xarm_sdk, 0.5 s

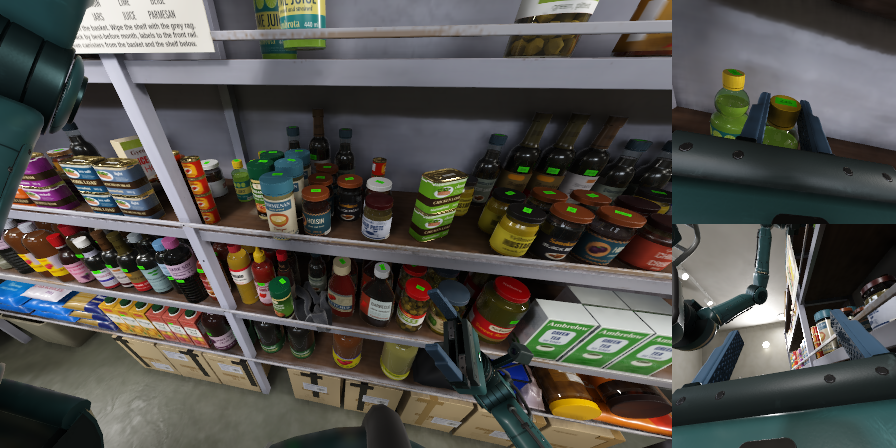R 364 -114 1083, 13 65 75, 98 -18 -1, 100. L 598 159 1663, 100 3 0, 3 -100 1, 31. Base. Head 10 35. Camera 117 16 1440, 81 14 -57, 17 -98 0
right.set_servo_cartesian([364.3, -114.5, 1083.0, -0.9, -41.7, -99.5])
right.set_gripper_position(773)
left.set_servo_cartesian([597.8, 158.6, 1662.7, 110.9, -89.3, 70.8])
left.set_gripper_position(242)
base.move(0.0, 0.0, 0.0)
head.move(10.0, 35.0)

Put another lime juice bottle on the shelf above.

right.set_servo_cartesian([363.7, -114.7, 1083.2, -0.8, -41.7, -99.6])
left.set_servo_cartesian([660.4, 149.3, 1656.7, 54.1, -89.6, 126.1])
left.set_gripper_position(4)
base.move(0.0, 0.1, 0.0)
